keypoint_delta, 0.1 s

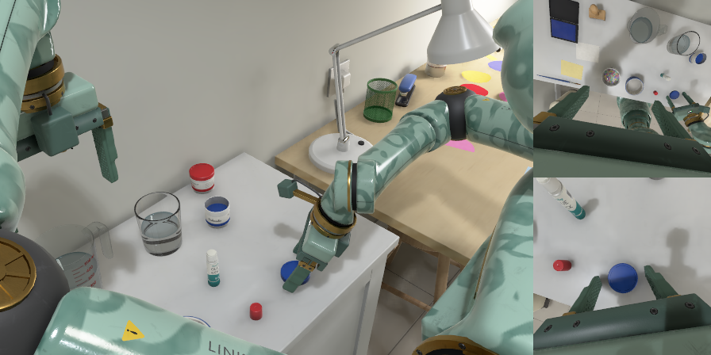R 54 656 610, -38 92 10, 24 0 97, 76. L -222 351 431, 0 100 0, 68 0 73, 110. Camera 676, 0 60 80, 100 0 0

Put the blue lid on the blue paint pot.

R500503500500501501501501501
